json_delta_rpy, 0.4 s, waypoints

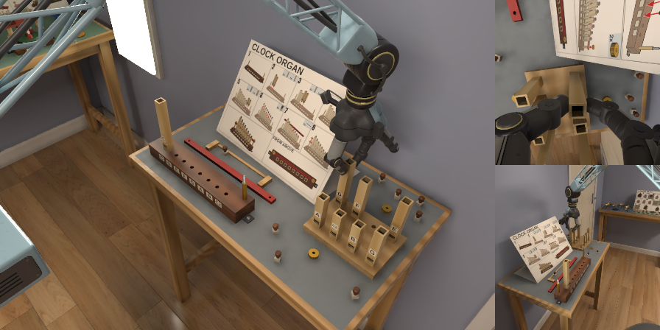R 788 -322 164, 6 -1 -100, 97 -23 6, 15, tips 0 -20 174, 30 117 163, 0 18 177, -30 116 165. Camera 124 -609 796, 54 49 -68, 67 -74 0

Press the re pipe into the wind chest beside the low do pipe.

{"arm": {"position": {"x": 0.3, "y": -0.1, "z": 31.8}, "grip": 0.00, "thumb": {"thumb_x": 0.0, "thumb_y": 32.7, "thumb_z": -16.8}, "index": {"index_x": 0.0, "index_y": -12.7, "index_z": 8.4}, "middle": {"middle_x": 0.0, "middle_y": -47.9, "middle_z": -31.0}, "ring": {"ring_x": 0.0, "ring_y": -12.4, "ring_z": 8.0}}}
